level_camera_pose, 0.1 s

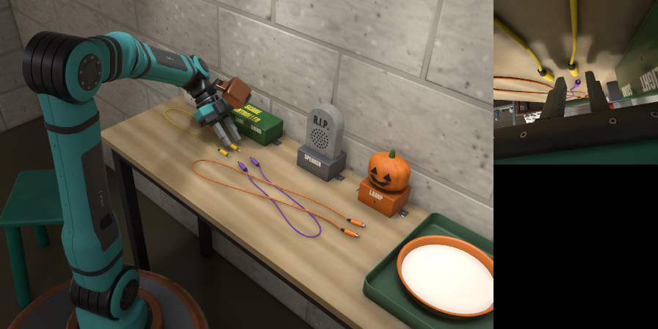R -44 841 1202, 52 68 -52, 70 0 71, 28. Camera 871, 0 61 79, 100 0 0
R489710550552568448570500571028

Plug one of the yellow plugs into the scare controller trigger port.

R489713550552568448571500571028
